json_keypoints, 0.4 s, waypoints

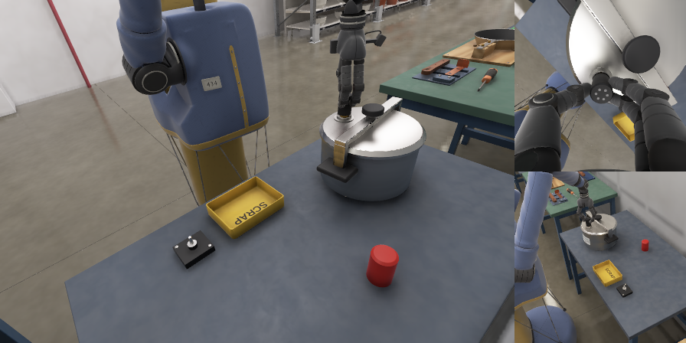R 569 178 993, 0 -1 -100, 84 -54 0, 26, tips 0 -25 175, 15 23 177, -15 24 177. Base. Camera 1106 -405 1322, -72 37 -59, 52 85 -10
{"arm": {"points": [569.3, 179.2, 1113.4, 550.2, 190.9, 993.3, 588.6, 166.0, 993.5], "thumb": [0.0, -24.9, 174.9], "index": [15.2, 22.9, 176.5], "middle": [-15.2, 23.9, 177.4]}, "base": [0.0, 0.0, 0.000]}

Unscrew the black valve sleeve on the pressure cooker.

{"arm": {"points": [569.8, 178.1, 1114.9, 555.8, 185.7, 994.9, 583.2, 170.1, 994.9], "thumb": [0.0, 8.1, 158.9], "index": [15.2, -2.2, 166.4], "middle": [-15.2, -4.1, 166.1]}, "base": [-0.2, 0.2, 0.000]}
